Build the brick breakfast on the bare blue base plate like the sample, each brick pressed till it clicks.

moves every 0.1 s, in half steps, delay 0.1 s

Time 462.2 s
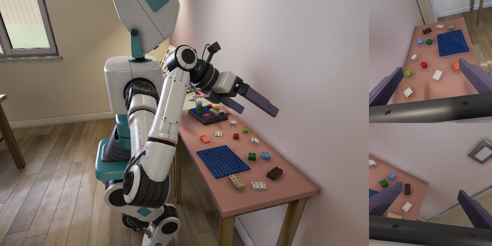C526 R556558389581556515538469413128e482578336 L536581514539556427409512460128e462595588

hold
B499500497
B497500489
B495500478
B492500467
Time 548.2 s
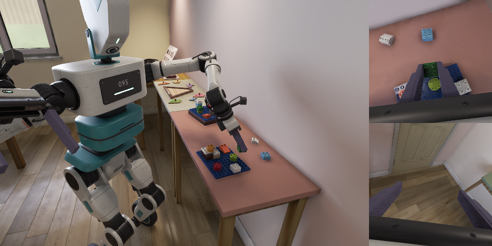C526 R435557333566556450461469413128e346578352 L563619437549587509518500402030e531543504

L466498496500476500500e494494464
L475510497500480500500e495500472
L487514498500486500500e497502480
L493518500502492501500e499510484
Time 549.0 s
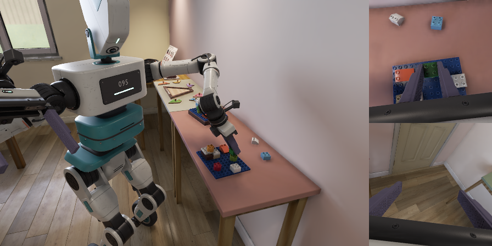C526 R435557333566556450461469413128e346578352 L557623436547587518535500406030e530544496

hold
hold
L500504500
L500510500
L500512500
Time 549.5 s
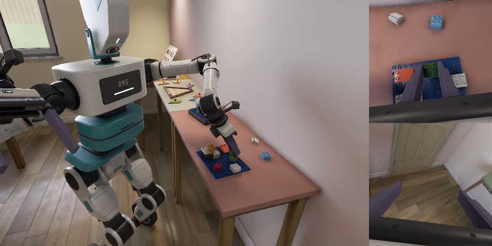C526 R435557333566556450461469413128e346578352 L557624436547587517535500406030e530544496

L500510500
L500512500
L500518500500502503500
L500526500
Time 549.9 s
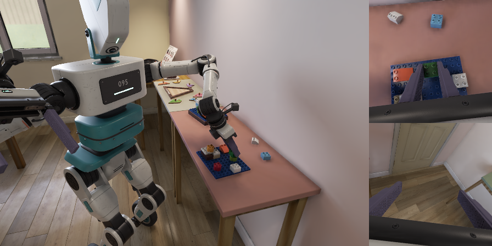C526 R435557333566556450461469413128e346578352 L557625436548586518535500406030e530545495

L499534502
L499528502498500503500
hold
L499520502
L500512503499500502500
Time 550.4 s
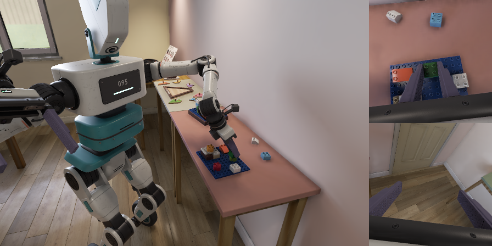C526 R434557333566556450461469413128e346578352 L557626436547586517535500406030e530546496

L502506501
L502502501
hold
hold
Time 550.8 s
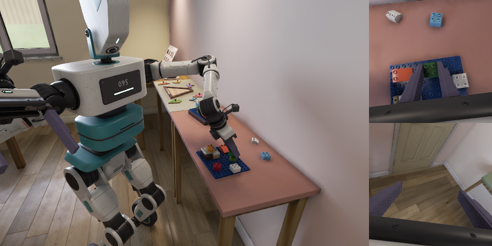C526 R435558333566556450461469413128e346578352 L557626436547587517535500406030e530546496

hold
L500502500500500500515
hold
hold
hold
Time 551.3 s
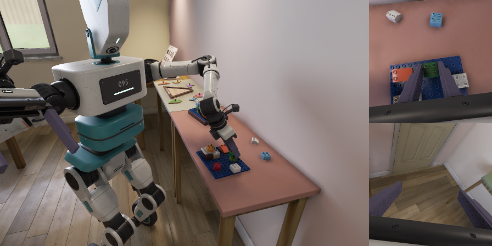C526 R435557333566556450461469413128e346578352 L557626436547587517535500406044e530546496

hold
hold
L500490500
L500472500
L518458503500502500500
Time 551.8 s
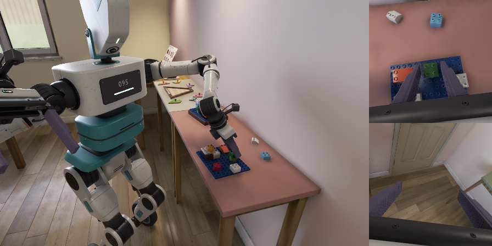C526 R435557333566556450461469413128e346578352 L557625436547587517535500406045e530546496

L547456507500508500500
L576470510500516500500
L598490511500520500500
L607506512500522500500
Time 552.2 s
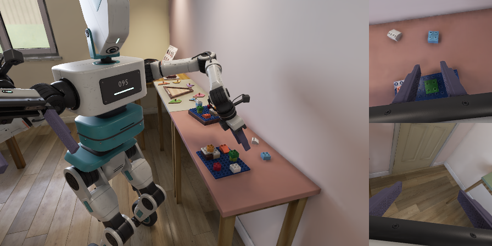C526 R435557333566556450461469413128e346578352 L569617437548587513527500404045e531542501

L607516512500524500500
L592524512500522497500
L570532508500516497500e502516504
L543532506498510499500
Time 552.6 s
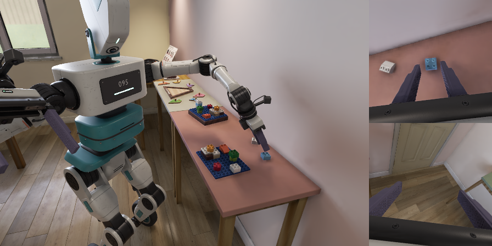C526 R435557333566556450461469413128e346578352 L592622440549587505510500401045e532547505

L517524500498506499500
L503516500
hold
hold
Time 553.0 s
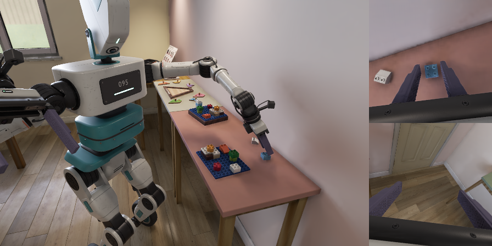C526 R435557333566556450461469413128e346578352 L594626440550587504508500400045e532549505

hold
L500514500
L500526500
L500528500
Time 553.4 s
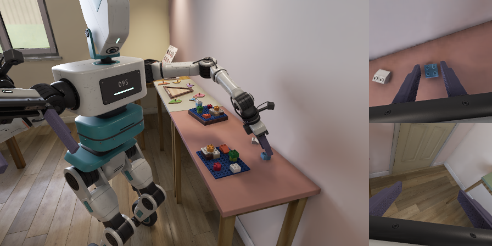C526 R435557333566556450461469413128e346578352 L594628440550587504508500400045e532549505

L500522500
L500516500
L500510500
hold
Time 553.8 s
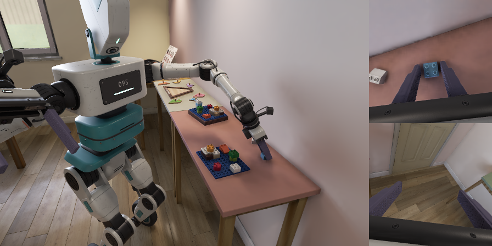C526 R435557333566556450461469413128e346578352 L594632440550587504508500400045e532552504

hold
L500500500
hold
L500500500500500500472
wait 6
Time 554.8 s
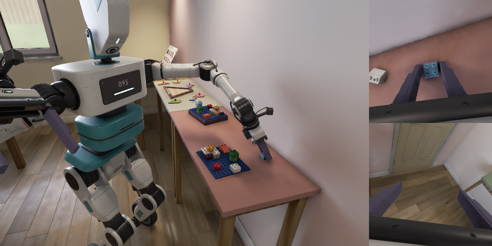C526 R435557333566556450461469413128e346578352 L594632440550587504508500400033e532552504

hold
L498498499
L495484497
L487468491500498500500
L460460476500492500500
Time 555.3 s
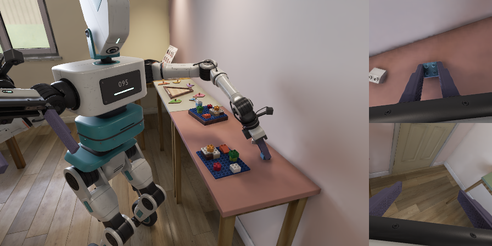C526 R435557333566556450461469413128e346578352 L593630440550587503508499400030e532550504

L432464461502486501500
L414466451502482501500
L408470449502482501500
L408474446500482500500
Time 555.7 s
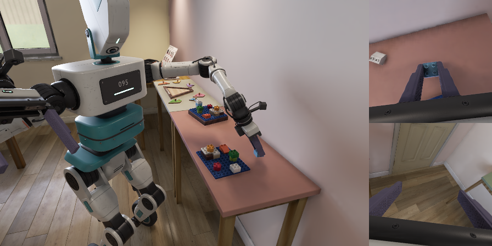C526 R435557333566556450461469413128e346578352 L581623433549587508517500401030e531547498

L410480448500482500500
L416490452500484500500
L430502460500486500500e478494445
L456514476502490501500e484502461
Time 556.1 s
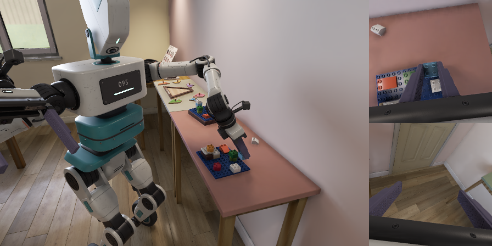C526 R435557333566556450461469413128e346578352 L559619420548586515531500405030e526544482

L481520489500494500500
L493522495499498502500
L498516499
hold
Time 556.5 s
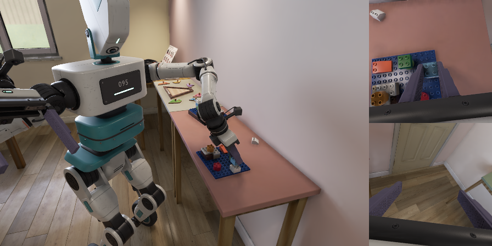C526 R435557333566556450461469413128e346578352 L555622418547586517534500406030e525546479

hold
hold
L500504500
L500510500
L500512500
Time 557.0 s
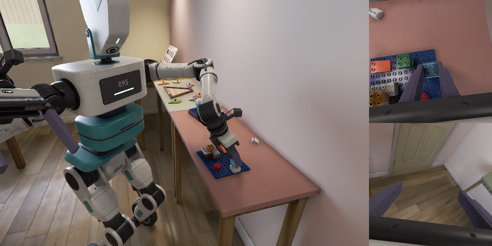C526 R435557333566556450461469413128e346578352 L555623418547587517534500406030e525547479

L501512498
L500512500
L500516500
L499524502
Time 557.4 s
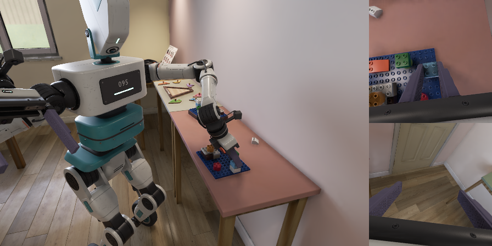C526 R435557333566556450461469413128e346578352 L555625418548586517534500406030e525548479

L499530502500500503500
L499528502499500504500
hold
L499520502
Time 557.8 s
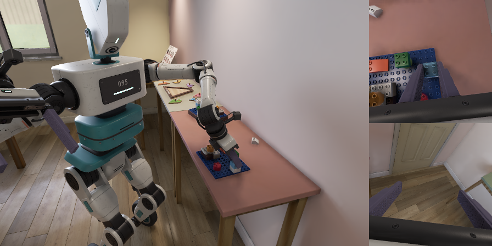C526 R434557333566556450461469413128e346578352 L555626418548586517534499406030e525549479

L499512502500500503500
L500506500
L500502500
hold
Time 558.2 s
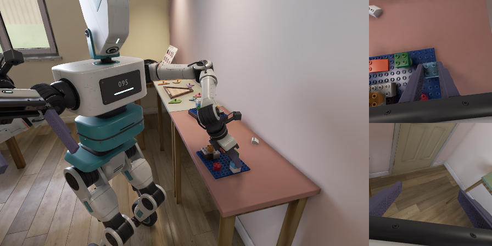C526 R435558333566556450461469413128e346578352 L555626418547586517534500406030e525548479

L500502500500500500500
hold
hold
L500502500500500500515
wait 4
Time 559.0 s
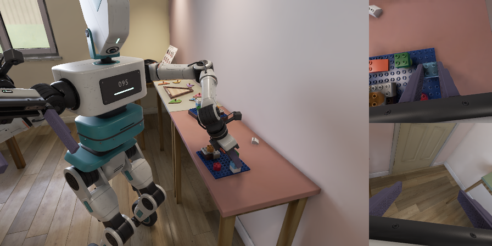C526 R435557333566556450461469413128e346578352 L555626418547587517534500406039e525548479

hold
L500490500
L500474500
L507462510500496500500
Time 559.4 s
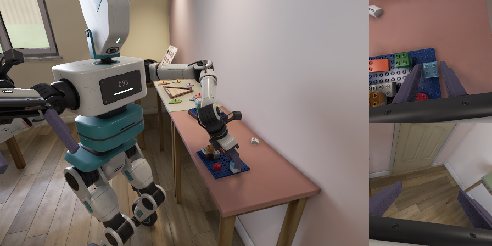C526 R435557333566556450461469413128e346578352 L555625418547586517534500406045e525548479

L520458531500488500500
L533466550500480500500
L542482565500472500500
L548494574500466500500
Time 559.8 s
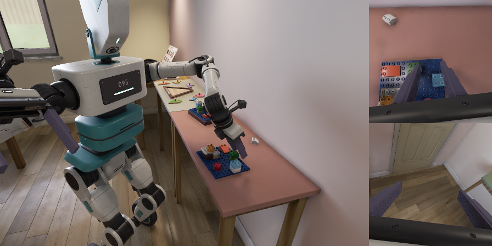C526 R435557333566556450461469413128e346578352 L560617426545587522544500410045e526544483

L550500575500464500500
L549504577502464501500
L547504575500466500500
L549504577500466500500
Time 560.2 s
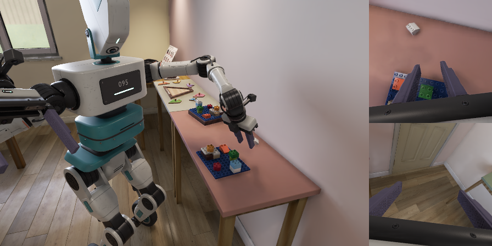C526 R435557333566556450461469413128e346578352 L571617442537587533567500425045e529545491

L550506575500464500500
L548510574500464500500
L548510574501466498500
L546510573501466498500
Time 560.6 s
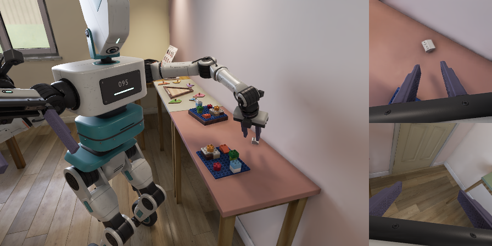C526 R435557333566556450461469413128e346578352 L583619460526587543586500448045e531548497

L545516571500468500500
L539520560500472500500
L527524541501478498500
L516522522501486498500
